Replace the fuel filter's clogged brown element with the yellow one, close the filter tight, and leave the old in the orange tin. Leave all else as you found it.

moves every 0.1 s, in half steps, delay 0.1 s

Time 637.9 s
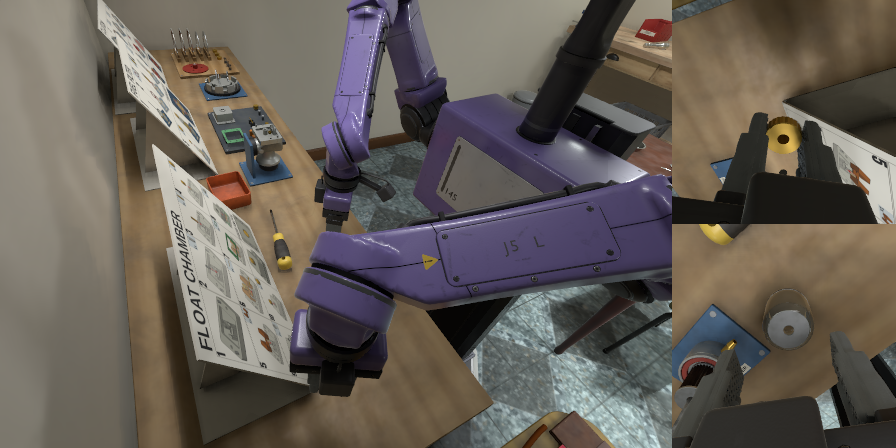C545 R511621370500600500516500599069e527520438 L507607289500600500400500505026e587529293

R530454392502500500495e510496422
R534490380
R532520390
R522558424
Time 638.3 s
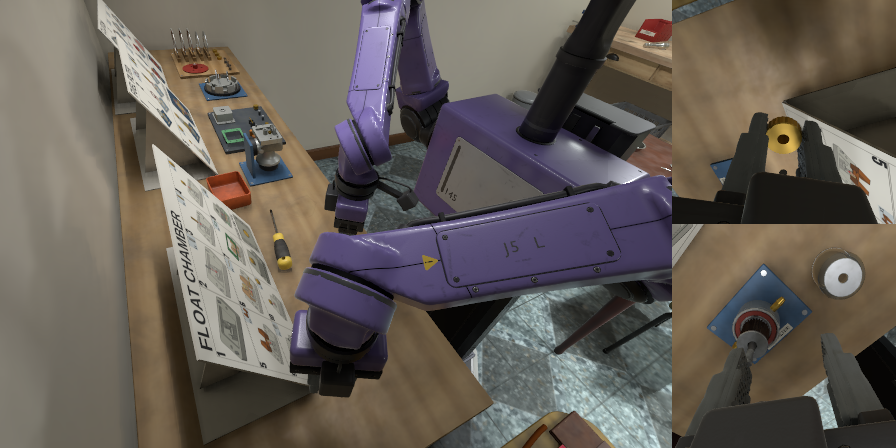C545 R516614352500600501516499599056e530519427 L507607288500600500400500505026e588529293

R512584460
R504590486e480526452
R502578498498500500503
R502560500
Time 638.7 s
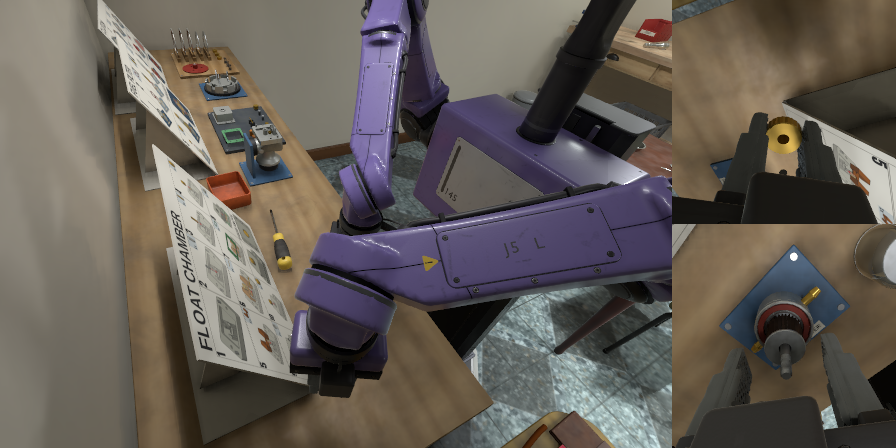C545 R518627345500600501516499599056e528523413 L507607288500600500400500505026e588529293

R502542500498500500495
R502522500
hold
R500502502
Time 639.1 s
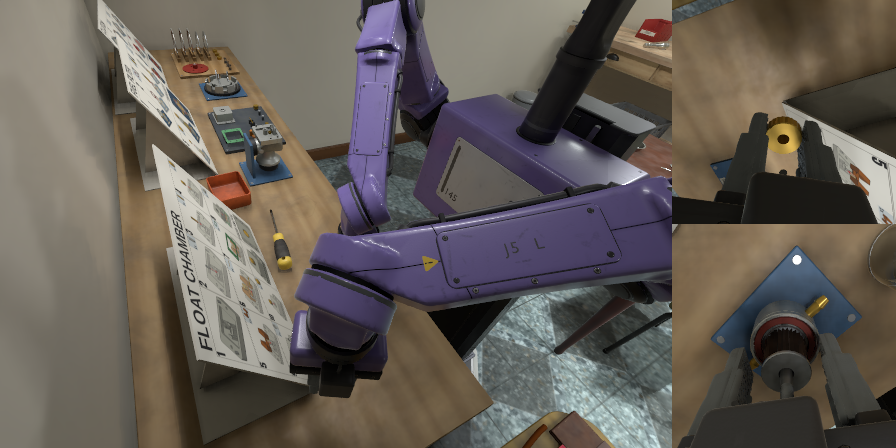C545 R518634345500600500516500599054e526526409 L507607288500600500400500505026e588529293

hold
hold
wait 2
R500500500500500500474
hold
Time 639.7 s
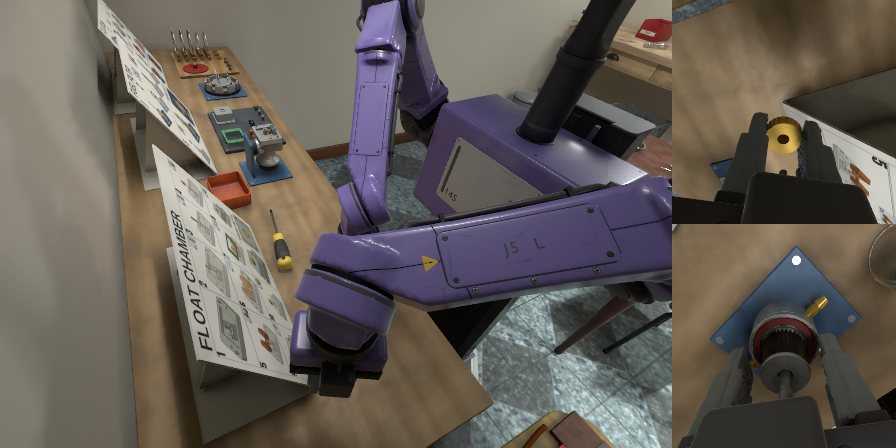C545 R518634345500600500516500599054e526526409 L507607288500600500400500505026e588529293

hold
hold
R500494500500500500494
R500478500
R500454500
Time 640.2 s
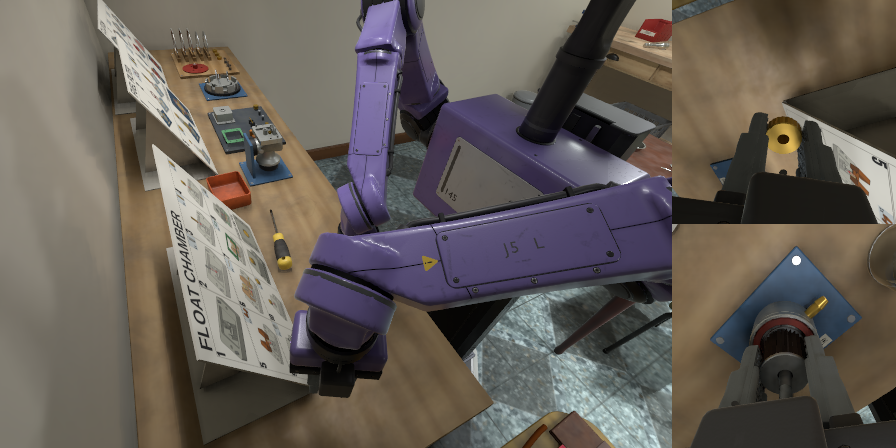C545 R518634345500600500516500599033e526526409 L507607288500600500400500505026e588529293

R500426500
R498402502e514476548
R494386506e514476556
R482390520e510478562
